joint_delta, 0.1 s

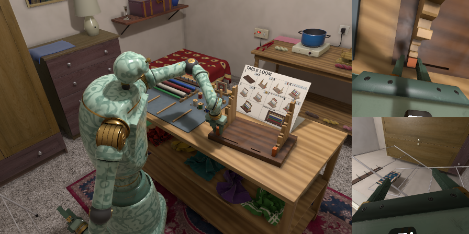R joints 4 35 -111 50 -79 104 -146, -229 -271 668, -80 45 40, -14 51 -85, 110. L joints 112 30 -115 100 111 -91 -24, 535 174 838, 12 18 -98, 85 -52 0, 30. Torso joints 229. Base. Camera 496 -1043 1767, -13 82 -56, 99 11 -7

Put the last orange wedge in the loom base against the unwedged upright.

L509505502502511493496500 B500500500
